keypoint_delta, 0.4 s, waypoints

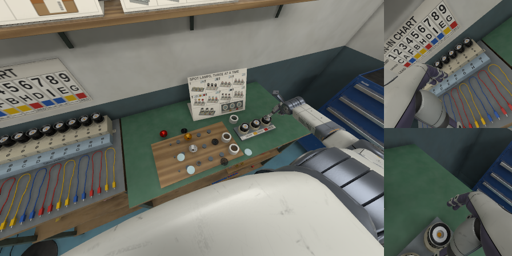R 516 627 557, -20 96 19, 74 2 67, 96, tips 15 -9 124, 24 103 125, 6 105 125, -10 40 66, -22 39 59. L -571 345 89, 0 100 0, 37 0 -93, 96, tips 15 12 123, 21 -106 124, 4 -106 125, -13 -107 122, -28 -104 102. Base. Head -22 55. Camera 745, 0 82 57, 100 0 0

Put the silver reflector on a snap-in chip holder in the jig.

R441495480532504508476500478t500517501i500482501m500485499r500500500l500500499 B500500500 E500500
